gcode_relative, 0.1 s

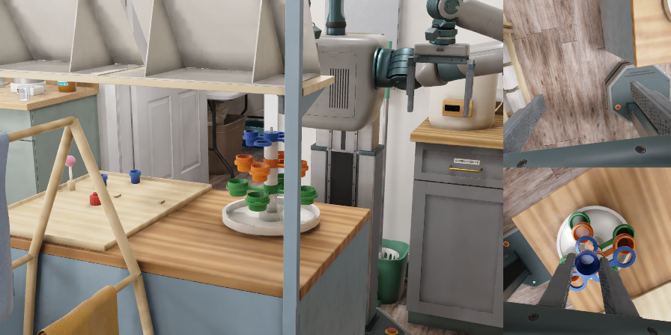R 601 67 309, 0 -1 -100, 80 -60 0, 36. L 427 402 303, 0 0 -100, 0 -100 0, 128. Base. Camera 2226 708 618, -88 -41 -26, -42 91 0

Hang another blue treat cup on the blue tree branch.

T1 G91 G1 X0.7 Y-0.5 Z-3.3 A0.0 B0.0 C0.0 S0.1
T2 G91 G1 X0.1 Y-0.6 Z0.1
